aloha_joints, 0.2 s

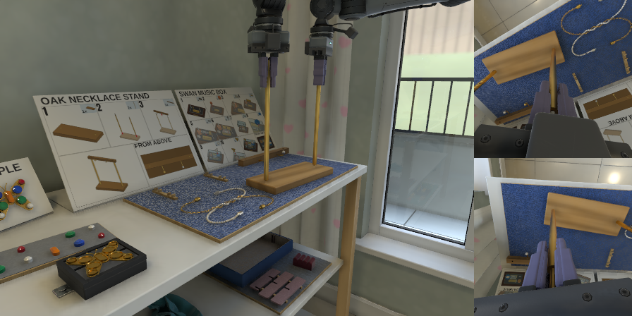R joints -33 26 -35 129 20 -87 4, 171 -159 1094, 1 0 -100, -31 95 0, 12. L joints 71 9 -129 120 -61 -36 -15, 181 70 1094, 0 0 -100, 54 84 0, 12. Torso joints 781. Base. Camera -369 732 1108, 69 -69 -24, -71 -71 0
[1.244, 0.156, -2.253, 2.088, -1.057, -0.629, -0.269, 0.13, -0.584, 0.453, -0.603, 2.255, 0.351, -1.525, 0.068, 0.13, 0.781, 0.000, 0.000, 0.000]

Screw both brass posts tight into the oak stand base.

[1.247, 0.151, -2.261, 2.086, -1.050, -0.628, -0.732, 0.00, -0.543, 0.477, -0.679, 2.245, 0.542, -1.527, 0.408, 0.00, 0.782, 0.000, 0.000, 0.000]
